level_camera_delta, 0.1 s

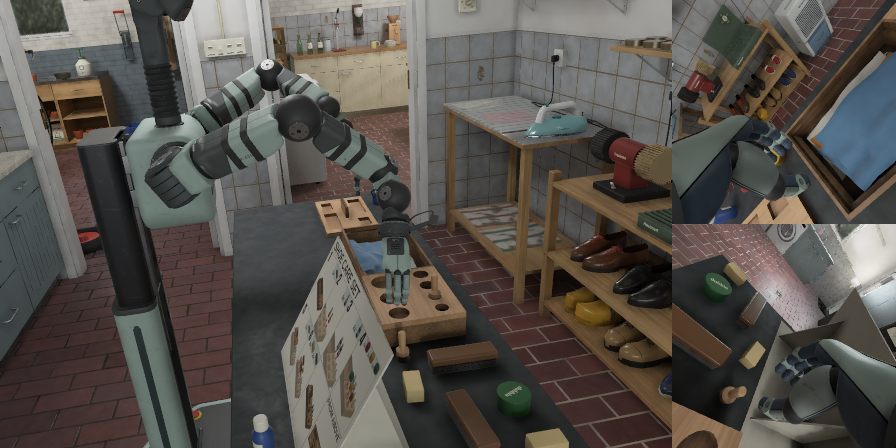R 87 573 965, -4 100 -1, -7 -1 -100, 33, tips 12 17 104, 18 61 105, 4 62 105, -10 62 102. L 46 546 1515, -21 98 -3, -97 -21 -15, 36, tips 13 -15 105, 18 -63 105, 4 -64 105, -11 -64 102. Base. Camera 728, -3 39 92, 100 8 0

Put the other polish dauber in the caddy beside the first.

R497510494501508497501t500500500i500500500m500500500r500500500 L500500500500500500501t500500500i500500500m500500500r500500500 B500500500
